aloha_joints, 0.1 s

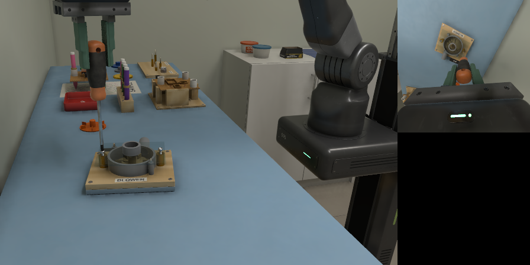R joints -21 46 44 -1 89 89, 682 164 1046, 1 -1 -100, 93 38 1, 31. Torso joints 410. Base. Camera 682 799 1172, -26 -89 -38, -96 27 3
[-0.363, 0.810, 0.771, -0.014, 1.552, 1.547, 0.28, 0.410, 0.000, 0.000, 0.000]

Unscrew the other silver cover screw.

[-0.362, 0.810, 0.776, -0.011, 1.551, 1.054, 0.19, 0.409, 0.000, 0.000, 0.000]
